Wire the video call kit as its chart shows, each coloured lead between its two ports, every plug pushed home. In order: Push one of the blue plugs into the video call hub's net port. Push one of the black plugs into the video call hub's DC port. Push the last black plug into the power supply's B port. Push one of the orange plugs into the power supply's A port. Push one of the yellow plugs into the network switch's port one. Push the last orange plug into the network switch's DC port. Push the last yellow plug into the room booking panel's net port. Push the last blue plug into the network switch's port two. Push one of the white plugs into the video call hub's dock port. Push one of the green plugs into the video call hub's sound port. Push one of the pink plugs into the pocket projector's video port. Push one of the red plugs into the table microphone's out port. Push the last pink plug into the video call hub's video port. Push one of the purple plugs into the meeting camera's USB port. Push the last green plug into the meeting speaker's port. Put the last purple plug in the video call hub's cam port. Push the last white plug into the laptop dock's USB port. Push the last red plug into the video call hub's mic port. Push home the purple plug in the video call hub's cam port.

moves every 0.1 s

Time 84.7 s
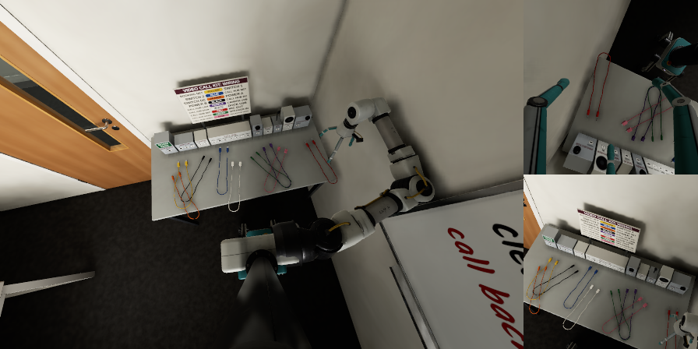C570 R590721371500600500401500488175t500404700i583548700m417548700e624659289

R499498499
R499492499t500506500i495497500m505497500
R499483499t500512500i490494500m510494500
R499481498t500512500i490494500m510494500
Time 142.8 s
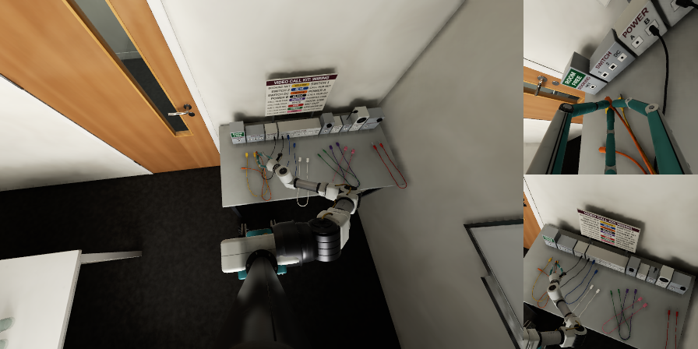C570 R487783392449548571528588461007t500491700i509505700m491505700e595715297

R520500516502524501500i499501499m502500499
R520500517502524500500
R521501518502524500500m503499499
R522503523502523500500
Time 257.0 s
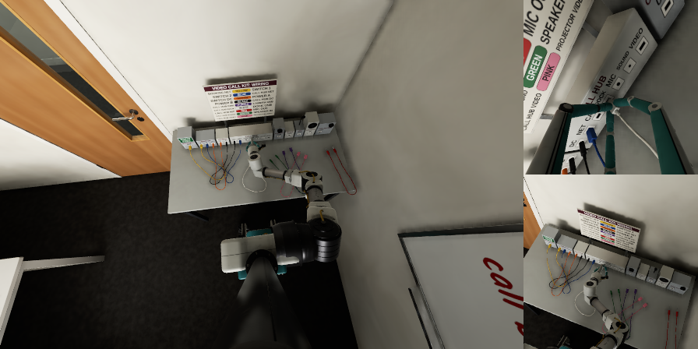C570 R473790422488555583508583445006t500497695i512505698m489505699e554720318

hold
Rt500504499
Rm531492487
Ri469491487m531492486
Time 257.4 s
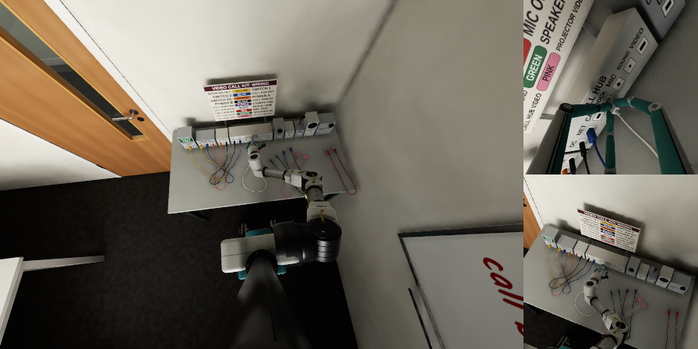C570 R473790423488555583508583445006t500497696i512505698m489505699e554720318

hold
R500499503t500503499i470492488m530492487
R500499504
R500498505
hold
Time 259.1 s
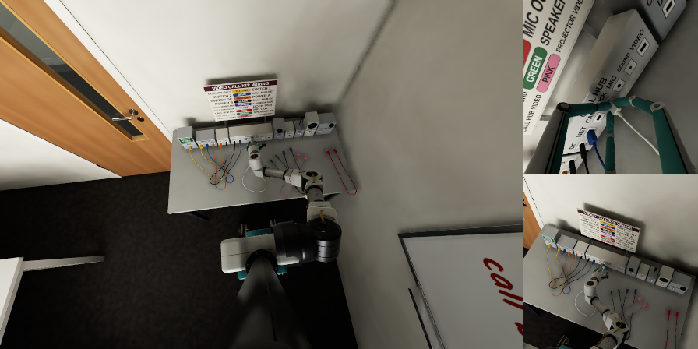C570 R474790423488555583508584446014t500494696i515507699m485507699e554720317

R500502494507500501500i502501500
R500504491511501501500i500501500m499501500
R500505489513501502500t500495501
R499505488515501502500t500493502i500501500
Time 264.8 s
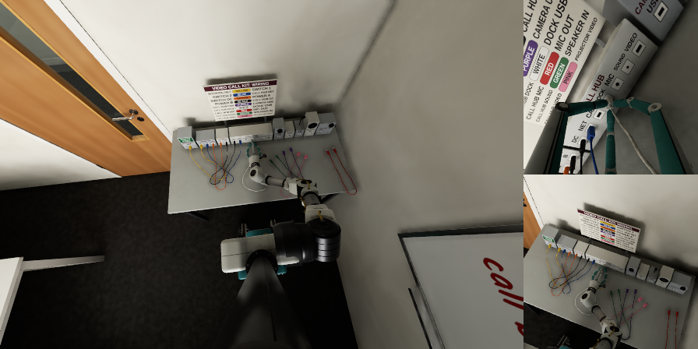C570 R475791419488525596503597476018t500484699i513507699m487507699e550728309

R500493491i505503500m494504500
R501488487t500499500i501501500m499501500
R503483484e518497499
R516485479e530496496
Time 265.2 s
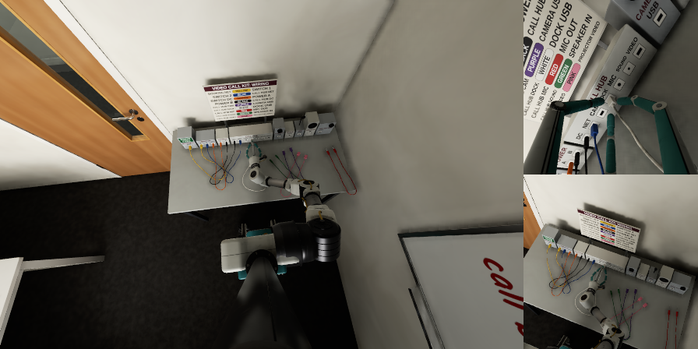C570 R475788415488525596503597475029t500479700i518510699m482511699e554728309

R531490474500499500500e543494492
R546495470498496499500e561488489
R554496468496491498500
R555495469494486497500
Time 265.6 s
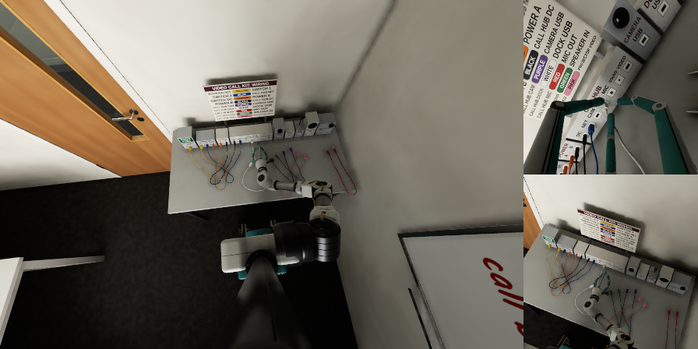C570 R488786406485527595505596473029t500479700i518510699m482511699e571725306

R553495471492482497500
R549495473491480496500
R546495474490479496500
R546495474490479496500
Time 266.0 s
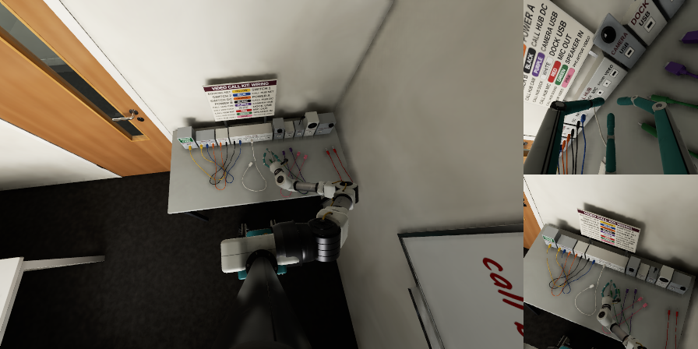C570 R503786397467537587515593466029t500479700i518511699m482511699e595711301

R547495474490480496500
R550499472491482496500e547454479
R551502471492484497500e539458480
R547507473494489498500
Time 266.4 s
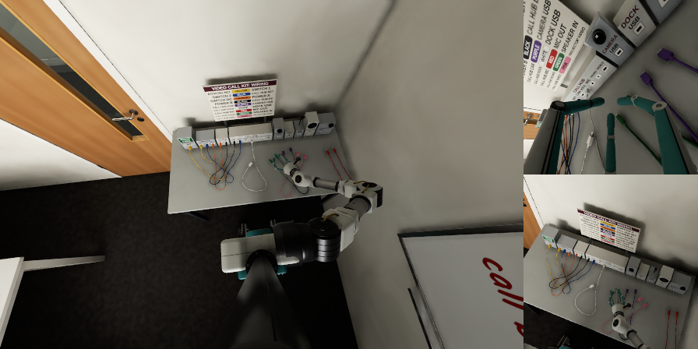C570 R518786387451546574526589462029t500479700i518511699m482511699e611696295

R541512476496493498500
R529513482
R519511487
R509506492
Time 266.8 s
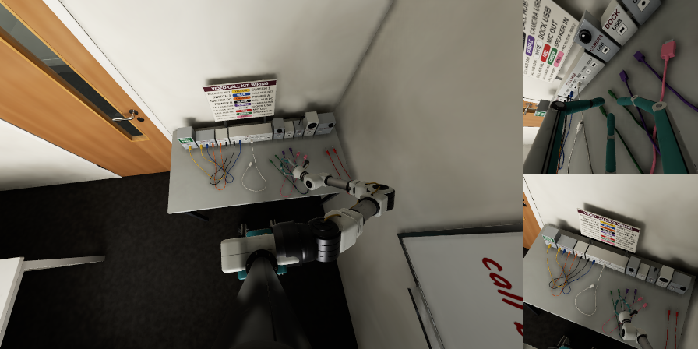C570 R529790380448550569530587460029t500479700i518511699m482511699e616691291

hold
hold
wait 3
R498498498
R497498498
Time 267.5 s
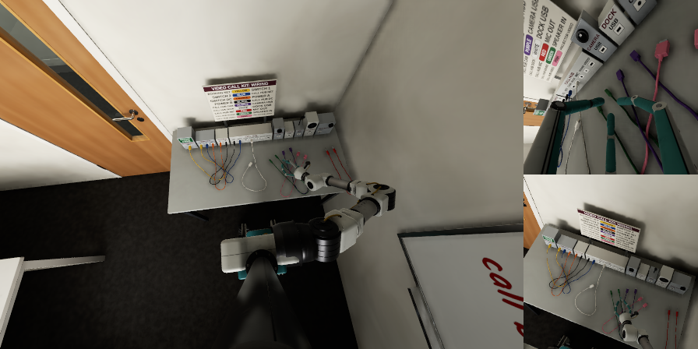C570 R531791379448550569530587460029t500479700i518511699m482511699e616690291

hold
hold
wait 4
R493499507t500502500i499499500m501499500
R486501517500499500500t500507498i492495498m508495498
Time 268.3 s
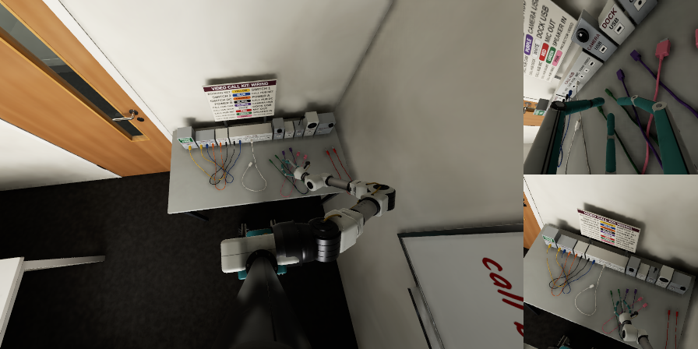C570 R530791380448550569530587460028t500480700i518510699m482510699e616690291

R479503527500498500500t500502500i499499500m501499500
R477507530500497499500t500504499i495497499m505497499
R479509526t500498501i502501501m498501501
R484512519m499501501
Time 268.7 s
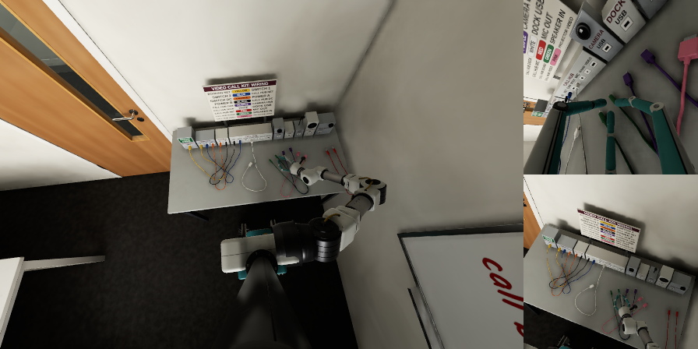C570 R524794389446550568531587461018t500484699i513507699m487507699e610694299

R489512511
R493511506
hold
R498502500
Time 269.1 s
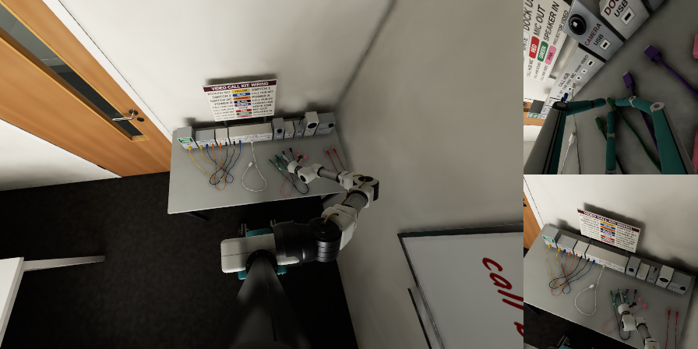C570 R521798392446550567532587461022t500482699i515508699m485509700e606696302

hold
hold
Ri501501500
hold
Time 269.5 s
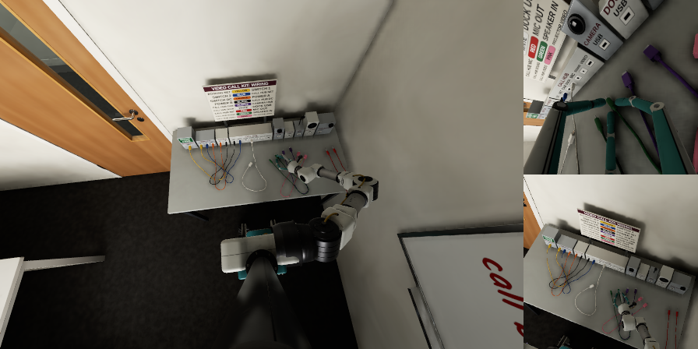C570 R521798393446550567532587461022t500482699i515508699m485509700e606696302

hold
Ri501501501
hold
hold
R499499499
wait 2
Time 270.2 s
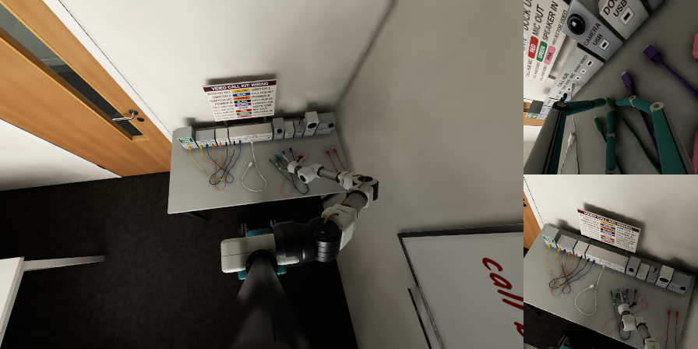C570 R521798393446550567532586461022t500482699i515508700m485508700e606696302

hold
R499500499t500505500i495498500m505498500
R499502499
R498503499t500505500i495497500m505498500
R498503498t500501500i499500500m501500500
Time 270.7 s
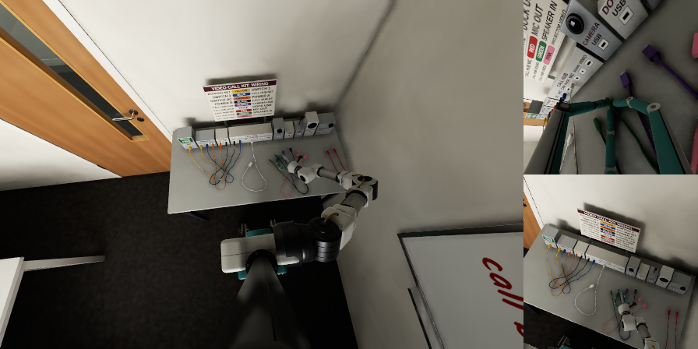C570 R521799393446550568532587461011t500488699i511505700m490505699e605697303

R498502498t500503499i495498498m504498499
hold
hold
hold
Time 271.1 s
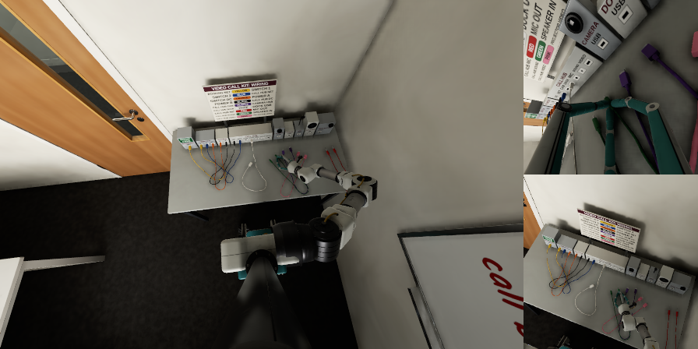C570 R521799393446550568532587461006t500490698i509502698m491503699e605697303

Ri497501500
hold
hold
R498493498t500501500
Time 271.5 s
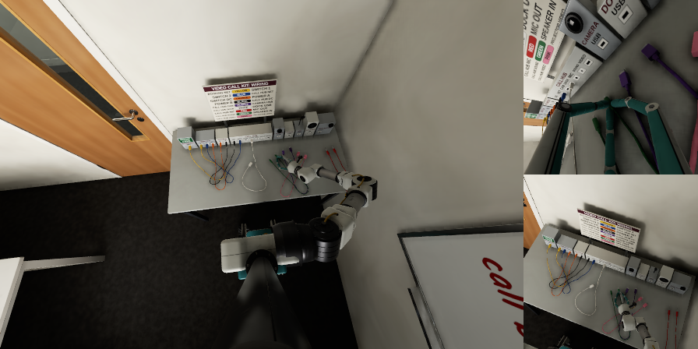C570 R521799393446550568532586461006t500490698i509502699m491503699e605697303

R498486498
R498480498
R498476499i497500499m503500499
R493471501500502501500
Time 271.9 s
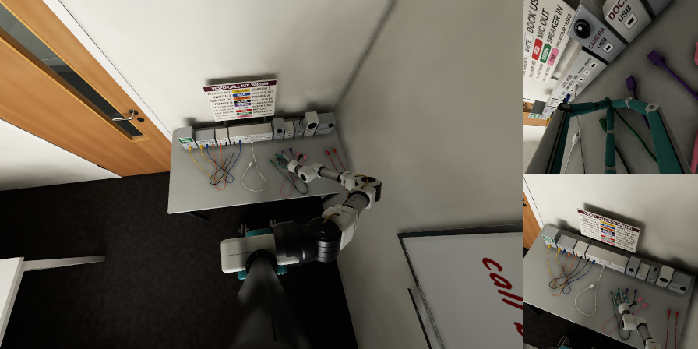C570 R521793393446550567532586461006t500491698i508504699m491504699e607695301

R486467503501504501500e508504485
R480471504501507501500e503512486
R478478505502509501500e496513495
R479486506502511500500
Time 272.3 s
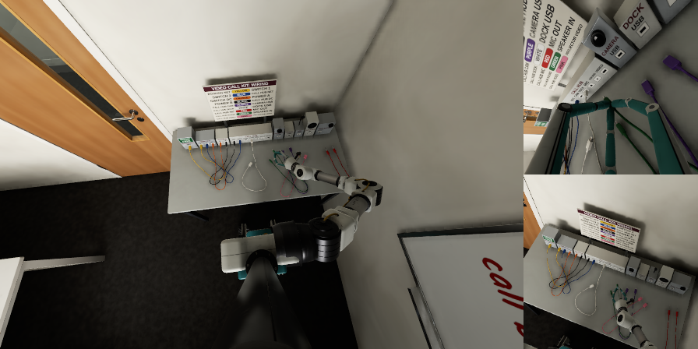C570 R515785395450549572527587459006t500491698i508504699m491504699e609697297

R478491507502513500500
R475494508502516500500
R471497508502520501500
R469500510502522501500
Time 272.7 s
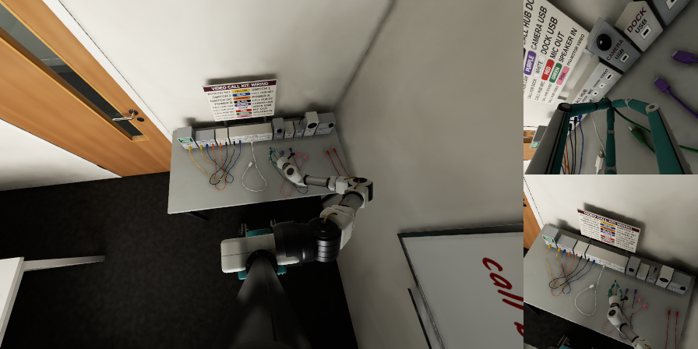C570 R508783399464547581519588457006t500491698i508504699m492504699e602701302

R468504512502523500500
R466507518503523500500
R466510523503521500500
R471513527502516500500
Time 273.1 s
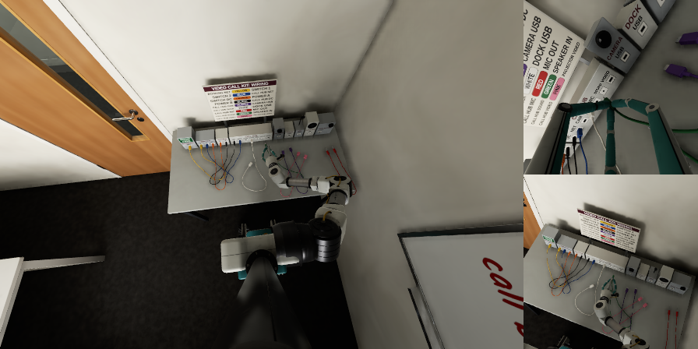C570 R499785406485545588508589456006t500491698i508504699m492505699e586712309

R479514527
R489513524
R494510518
R498505510
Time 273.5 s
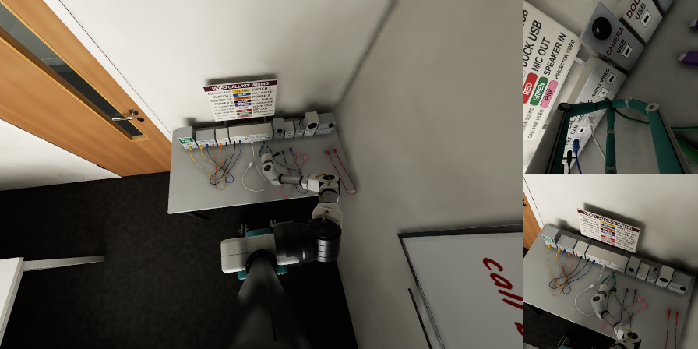C570 R496790414490544589505590456006t500491698i508504699m492505699e575717312

hold
hold
hold
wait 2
R500499500
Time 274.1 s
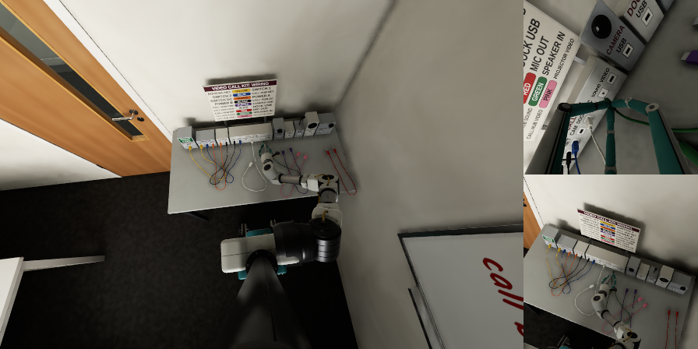C570 R496790415489544589505590456006t500491698i508504699m492505699e574717312

hold
hold
hold
R499499499
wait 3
